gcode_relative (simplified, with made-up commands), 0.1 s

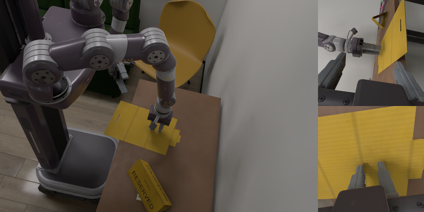R 417 -34 30, -6 -1 -100, 100 -7 -6, 27. L 229 136 73, 53 -85 1, -1 -1 -100, 94. Base. Camera 411 -709 1083, 0 60 -80, 98 17 13

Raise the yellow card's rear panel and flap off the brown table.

T1 G91 G1 X18.2 Y-2.1 Z-0.3 A0.1 B-1.1 C-0.7 S17.3
